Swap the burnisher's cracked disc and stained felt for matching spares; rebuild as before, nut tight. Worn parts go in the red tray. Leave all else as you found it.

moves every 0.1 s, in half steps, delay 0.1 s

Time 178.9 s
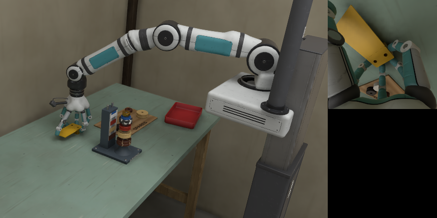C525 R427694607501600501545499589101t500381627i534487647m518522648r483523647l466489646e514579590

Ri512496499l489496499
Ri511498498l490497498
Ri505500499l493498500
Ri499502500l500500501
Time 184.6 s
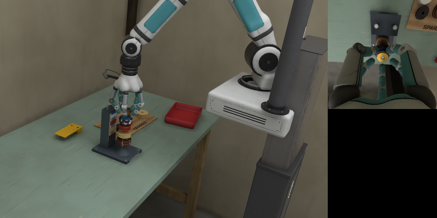C525 R482651569500600500597500523041t500471647i528491647m517523647r483523646l473491647e550512571

hold
hold
R503498500500504500500t500504500i496501500m498497500r502498500l504501500
R503498500500506500500t500507500i493502500m496494500r504495500l507502500
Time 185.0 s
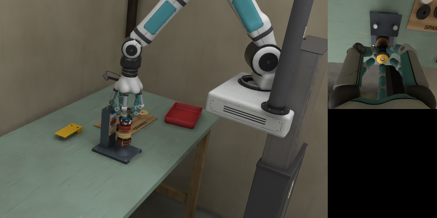C525 R482652569500600500597500523041t500471647i528491647m517523647r483523646l473491647e549513571

R503498500500506500500t500510500i490503500m494492500r506493500l510503500
R501498501500504500500t500505500i494502500m497496500r506492500l505502500
R501498501500504500500t500501500m497495500r503496501l506502500
R504498502500498500500t500504498i494502497m497495497r502496498l505502497
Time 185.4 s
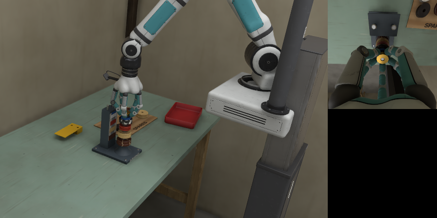C525 R482652569500600500598500519028t500479647i521493648m513519647r487518647l479493647e549513571

R503498500500460500500t500510495i487504493m492489493r507490493l512504493
R503498500500418500500t500515492i480507488m488484488r511485488l519506488
R503498500500398500500t500515492i479506488m489483488r512485488l519507488
R503496500500396500500l518508489
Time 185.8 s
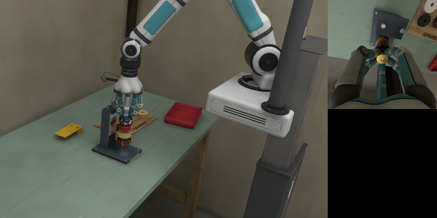C525 R482652569500600500588500547026t500479647i521494647m511518647r487517647l481493647e549513571

R503496500500396500500
R503496500499396501500
R503496500499394501500i480504489
R503496500500394500500
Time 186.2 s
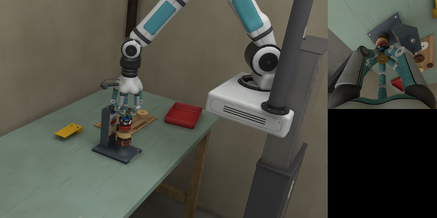C525 R482652569500600500529500596025t500480646i520494647m511518646r487517646l481493646e549513571

R503496500500396500500
R503496500500396500500m491482489r512485489l518508489
R501496501500396500500
R501496501500396500500
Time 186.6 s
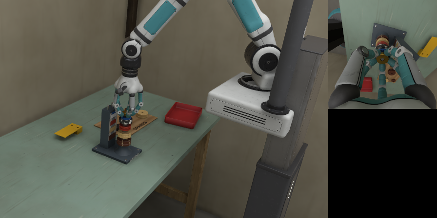C525 R482652569500600500452500588025t500480646i520494647m511518646r488517646l481493646e549513571

R503496500500394500500
R503496500500394500500
R503496500500396500500
R503496500500396500500
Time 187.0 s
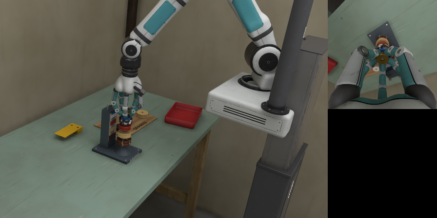C525 R482652569500600500404500527025t500480646i520494647m512517646r488517646l481493646e549513571

R503496500500396500500
R503496500500394500500
R503496500500394500500
R503496500499396501500
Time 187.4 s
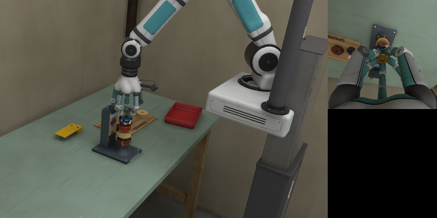C525 R482652569501600500413500450025t500480646i520494647m512517646r488517646l481493646e549513571

R503496500499396501500
R503496500501396501500
R503496500501394501500l518509489
R503496500500394500500
